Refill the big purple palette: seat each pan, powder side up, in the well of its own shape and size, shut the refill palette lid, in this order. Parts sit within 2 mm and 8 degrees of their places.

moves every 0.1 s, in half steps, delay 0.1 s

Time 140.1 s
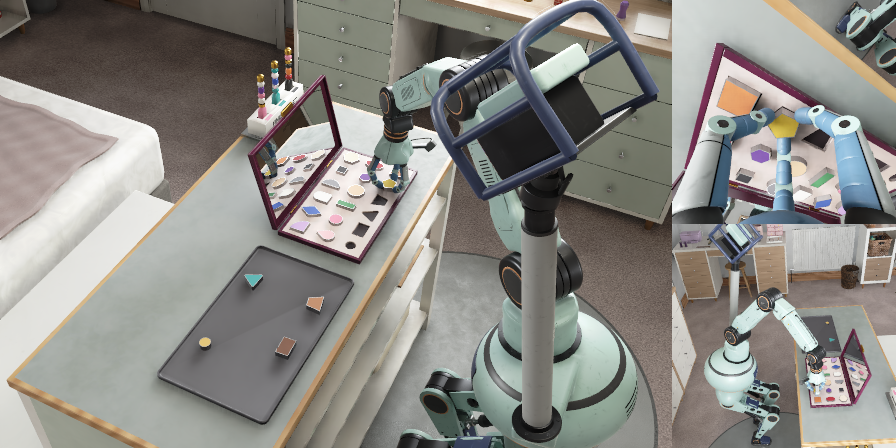C543 R540808617500600500458500409029t500479646i519512646m479512646e566693552

R500500500t499508497
Rt499508497
Rt499508497
hold
Rt499506497i491498497m513493494
Rt500503499i496499499m506497498
Rt500499500i501500500m499500500
Rt500497500i502501500m498501500
Rt500496500i504502500m497502500
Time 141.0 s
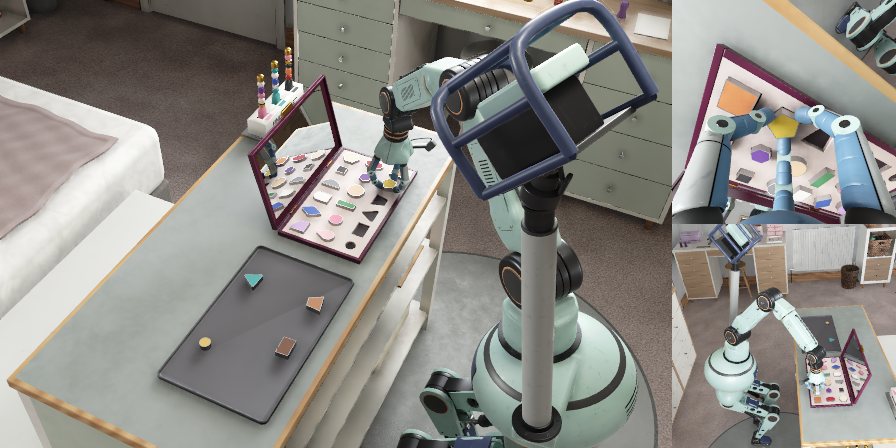C543 R540808617500600500458500409031t500478646i520512646m477513647e566693552

Ri503502500
hold
hold
hold
R500490500
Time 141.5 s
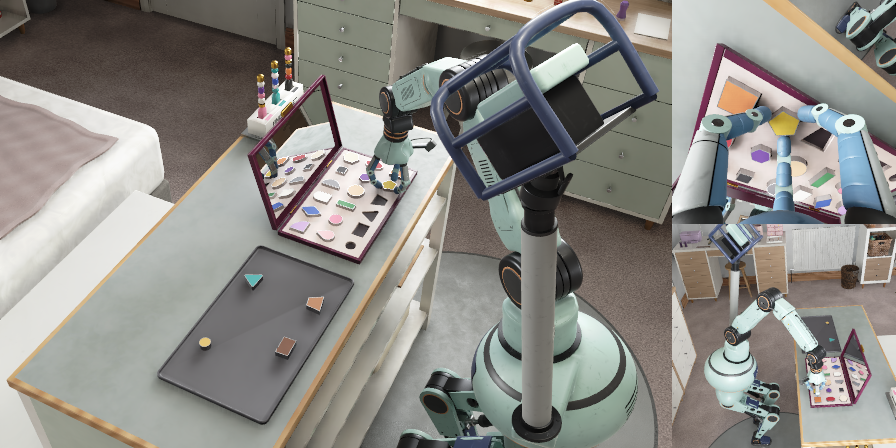C543 R539808617500600500458500409038t500475646i523513646m475515647e566693552

R499476499
R496468490500508500500t500498500m501499500
R491468480500520500500
R482476461500540500500t500498500i501500500
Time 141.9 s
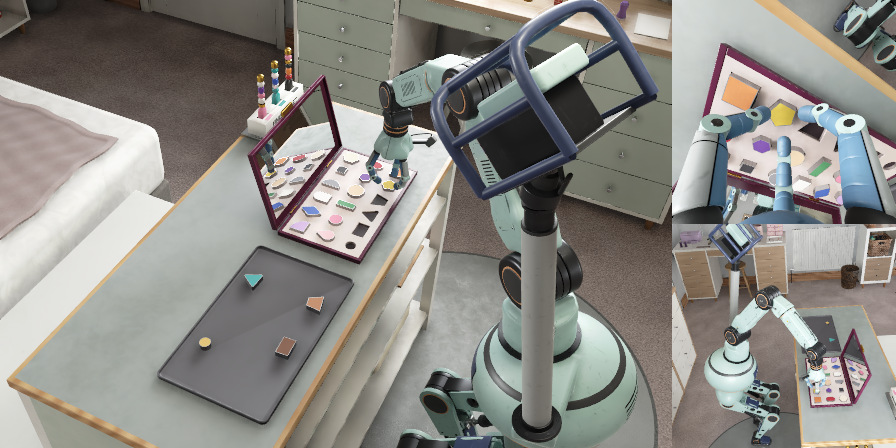C543 R539803615500600500454500411038t500474646i523514646m475514647e567691549

R472482443499560501500
R466490429499570501500
R464494422497576500500
R464496422497580500500
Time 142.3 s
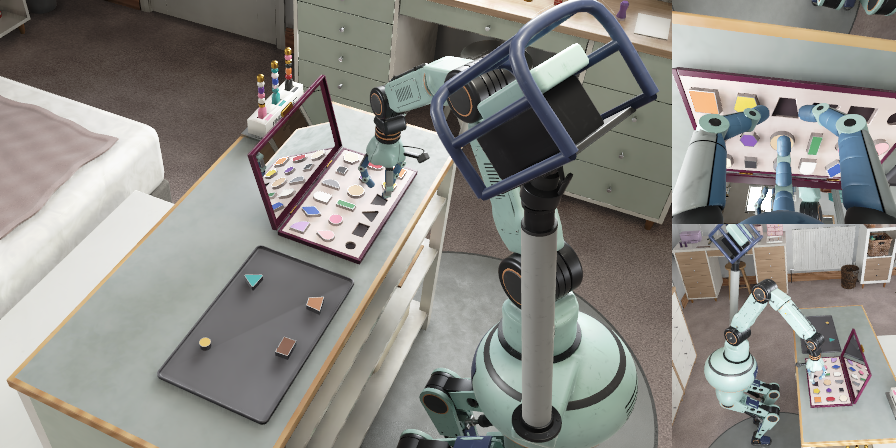C543 R532800602500600500419500441039t500472646i524514646m476514647e567686541

R464500422499582501500
R463500420499582501500
R463500420499580501500
R464500422499580501500
